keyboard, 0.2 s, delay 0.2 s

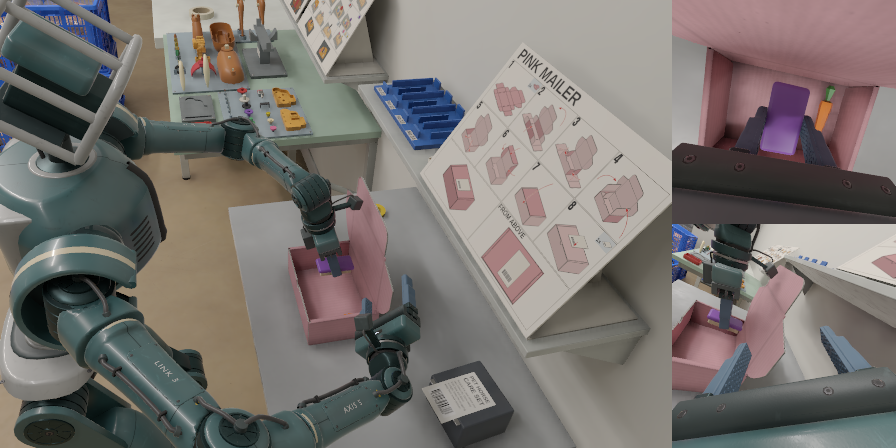R 141 771 735, 6 0 100, 68 -73 -4, 86. L 48 871 915, 27 96 6, 23 0 -97, 41. Base. Camera 981, 4 64 77, 100 -6 0

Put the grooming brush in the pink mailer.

L> f33 s1 x10
